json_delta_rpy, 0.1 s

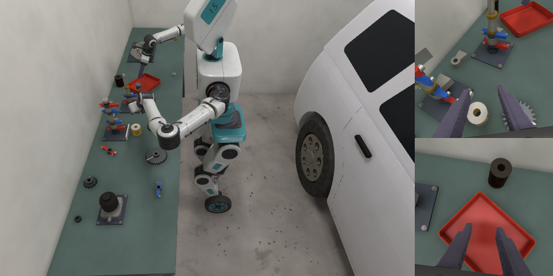R 521 -365 111, 37 0 -93, -1 -100 0, 45. L 482 54 154, 37 -53 -76, -82 -57 0, 51. Base. Camera 176 1150 1129, -6 -67 -74, -100 5 4

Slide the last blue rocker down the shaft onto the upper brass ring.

{"left": {"position": {"x": -5.7, "y": 22.0, "z": -6.6}, "rotation": {"roll": -0.2, "pitch": -0.2, "yaw": -2.6}}}
